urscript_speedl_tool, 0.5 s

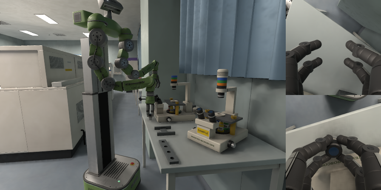R 53 351 1123, 0 100 0, 15 0 99, 5, tips 19 -8 148, 18 14 147, -18 11 148, -18 -12 147. L 133 203 1679, 0 100 0, 79 0 62, 42, tips 19 29 146, 18 -29 146, -18 -29 146, -18 29 147. Base. Camera 1195, 0 17 99, 100 2 0

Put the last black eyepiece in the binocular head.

speedl(in_tool([0.000, -0.001, -0.039, -0.04, -0.06, 0.04]), a=5) # right
rq_move(255) # right
set_thumb([-0.001, 0.026, -0.015]) # right
set_index([0.000, -0.046, -0.021]) # right
set_middle([0.000, -0.041, -0.024]) # right
set_ring([0.000, 0.047, -0.022]) # right
speedl(in_tool([0.000, 0.000, 0.000, 0.00, 0.00, 0.00]), a=5) # left
rq_move(171) # left
set_thumb([0.000, 0.000, 0.000]) # left
set_index([0.000, 0.000, 0.000]) # left
set_middle([0.000, 0.000, 0.000]) # left
set_ring([0.000, 0.000, 0.000]) # left
set_base([0.000, 0.000, 0.000])
